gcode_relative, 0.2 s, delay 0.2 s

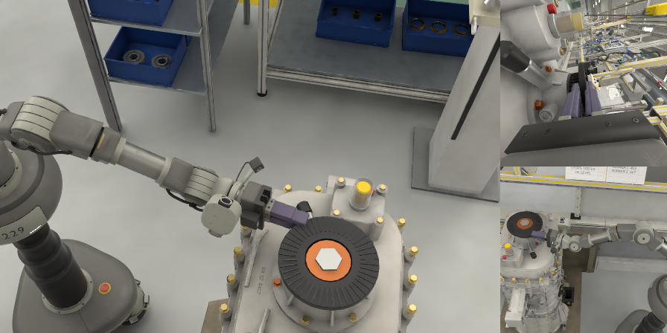R 715 510 1342, 83 56 0, -1 0 100, 13. Camera 1128 119 2308, -49 32 -81, 55 84 0

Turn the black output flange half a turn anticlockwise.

G91 G1 X20.1 Y-29.0 Z0.2 A0.0 B0.0 C0.0 S0.0
